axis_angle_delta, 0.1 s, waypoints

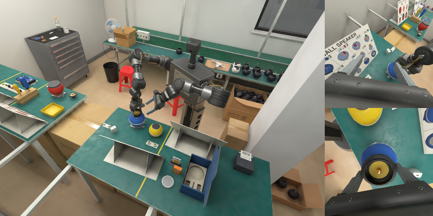R 544 -79 161, 0 0 -100, 92 39 0, 91. L 564 123 381, 67 -38 -64, -50 -87 0, 88. Base. Camera 1003 799 1140, -47 -56 -68, -80 60 5

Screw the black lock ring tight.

right position: 0.0 0.0 0.0; rotation: -0.01 0.01 -1.00 5.5; gripper: 8.1
left position: 0.1 -0.1 0.0; rotation: 0.13 0.86 -0.49 0.6
base: 0.0 0.0 0.0
